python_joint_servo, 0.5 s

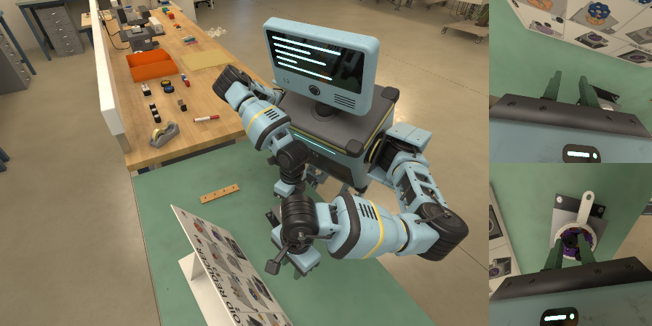R joints 161 1 -111 101 -52 67 170, 389 58 113, 0 0 -100, -100 -9 0, 28. L joints 135 34 -84 81 99 -105 -142, 579 213 164, 0 0 -100, -17 -99 0, 34. Torso joints 339. Base. Camera 860 370 809, -50 -54 -68, -70 71 -5
right.servo_j([2.805, 0.018, -1.931, 1.771, -0.916, 1.175, 2.966])
right.gripper.move(0.028)
left.servo_j([2.354, 0.594, -1.469, 1.407, 1.724, -1.827, -2.471])
left.gripper.move(0.034)
torso.move(0.339)
base.move(0.000, 0.000, 0.000)

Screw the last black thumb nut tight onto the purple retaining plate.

right.servo_j([2.685, 0.056, -1.814, 1.775, -1.052, 1.286, 2.280])
left.servo_j([2.354, 0.595, -1.469, 1.409, 1.724, -1.827, -2.470])
